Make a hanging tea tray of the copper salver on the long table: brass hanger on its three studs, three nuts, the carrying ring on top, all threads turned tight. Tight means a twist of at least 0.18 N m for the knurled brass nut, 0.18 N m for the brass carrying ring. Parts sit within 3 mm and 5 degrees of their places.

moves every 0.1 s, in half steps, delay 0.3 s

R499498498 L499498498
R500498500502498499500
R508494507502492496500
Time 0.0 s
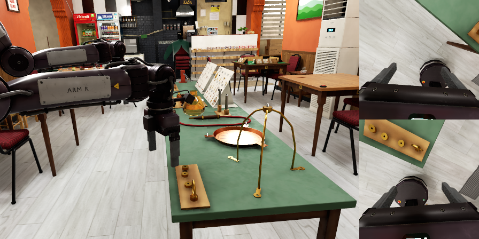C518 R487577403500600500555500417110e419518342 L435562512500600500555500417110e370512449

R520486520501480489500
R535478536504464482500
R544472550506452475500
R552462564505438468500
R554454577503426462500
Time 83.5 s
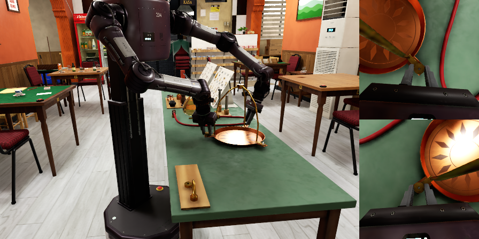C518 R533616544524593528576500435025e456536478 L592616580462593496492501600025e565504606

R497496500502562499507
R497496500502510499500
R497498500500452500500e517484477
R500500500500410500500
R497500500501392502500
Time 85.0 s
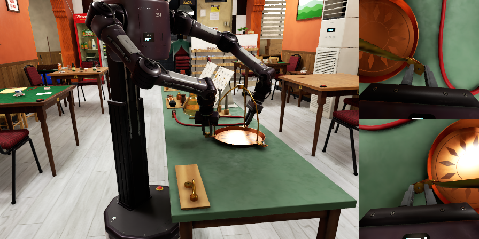C518 R534615544509593536597500476023e468528479 L592616580462592498496501600024e565504606

R497498500500610500500 L496496501500536500500
R497498500502612499500 L496496501500512500500
R499498498502614499500
R499498498500606500510e472530542
R498498497500564500509
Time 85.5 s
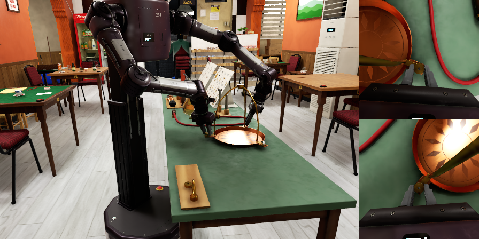C518 R533615544527593525569500428023e456536478 L592616580463593506519501598024e565503601

R498498497501510502500
R499498498503454500500
R499498498502410499500
R496498498500394500500e550458464
R496498501500390500500
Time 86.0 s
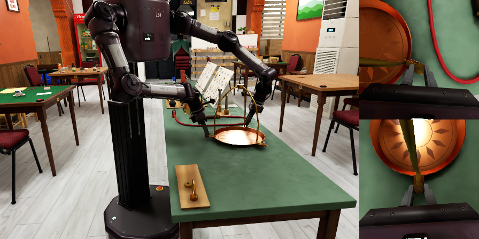C518 R533615544537593503509500400023e449543485 L592616580463593506520501598023e565503601

R497498502500388500500
R494498502501398502468
R494496499501442502500
hold
hold
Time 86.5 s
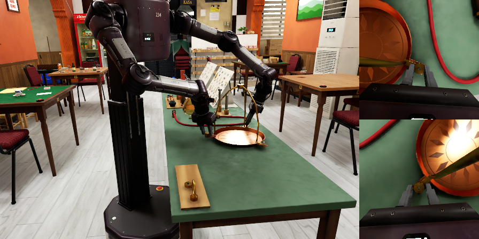C518 R533616544518593532588500452032e462532478 L592616580463593507520501598023e565503601

R496498498500550500500 L496496501500498500510
R497498500500596500500 L496496501500488500509
R497498500500610500500 L493498501500448500500
R499498498500612500500e445542520 L494498499500408500500
R500498500500612500500 L494498499498392501500
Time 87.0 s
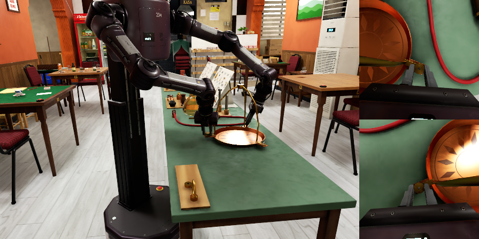C518 R533616544514593535592500461025e464531478 L592616580463593506520501598023e565503601

R497498500500604500510 L498498501500390500500
R497498500503562500507 L500498497500390500500
R497498500503512500500 L501496494498388501500e461484593
R499498498500456500500e517484479 L500494497498388501500
R499498498500410500500 L499494496498398501468
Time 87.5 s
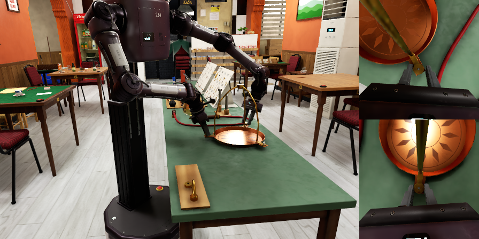C518 R533616543537593505515499401025e449542484 L592616580469593478444500583032e561504622

R497498500501392502500 L499496496499440498500
R496498501501390502500 L499498498499486498500
R497498500501388502500 L498498501499516498500
R497498500501398502468e580446509 L498500501500528500500
R497496500502440499500 L498500501500522500500
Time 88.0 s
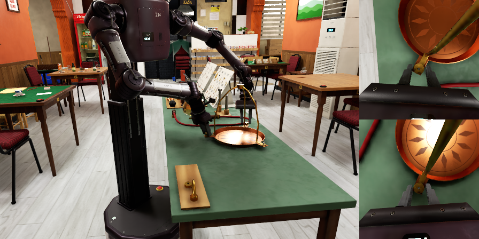C518 R533616544530593522559500419032e454537479 L592615580497592462400500507030e551499641

R497496500500484500500
hold
hold
R497498500500548500500 L496500501500544497500
R499498498500596500500 L496500501500580497500
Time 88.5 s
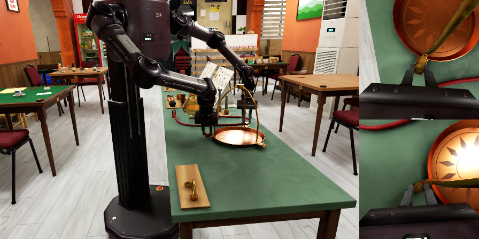C518 R533616544509593536597501476025e468528479 L592615579492592462402500520024e552500639

R499498498500610500500 L496498498502558499500
R500498497500612500500 L496498498502522499500
R499498498500612500500
R499498498500604500510e472530542
R497498500500562500507
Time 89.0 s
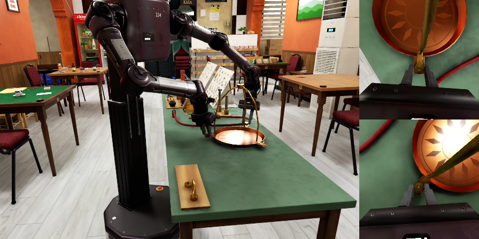C518 R533616544527593526569500427025e456536478 L592616580479592468416500554025e556502632

R497498500502510499500
R498498501502452499500
R498498501500410500500
R499498498501394502500
R497498500501388502500e566452477
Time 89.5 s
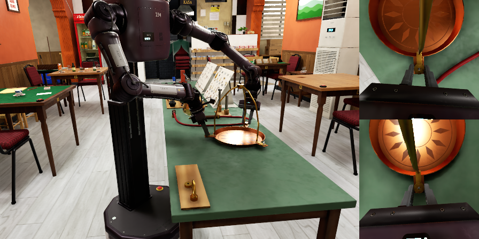C518 R533616544537593503508500400025e449542485 L592616580479592468418501557025e556502631

R496498501500388500500
R494498499500396500468
R494496499501440502500
hold
hold
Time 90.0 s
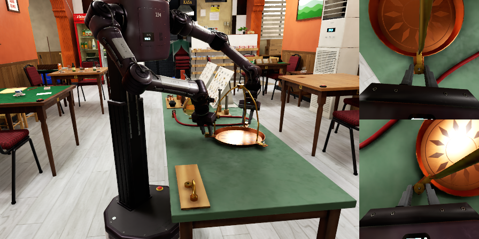C518 R533616544518593533587500451032e462532478 L592616580479592468418500557025e556502632

R496498501500550500500 L497498500500526500500
R497498500500598500500 L497498500499548498500
R499498498500612500500 L496498498500536497500
R499498498500612500500e445542520 L497498500
R499498498500612500500
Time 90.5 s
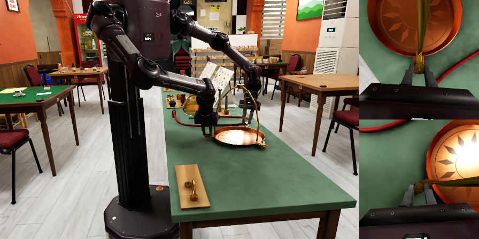C518 R533616544514593534592500462023e464530478 L592616580476592470422500563024e557503630

R498498497500606500510
R496498498500564500509
R496498498500512500500
R497498500503454500500e516486478
R500498500503410500500
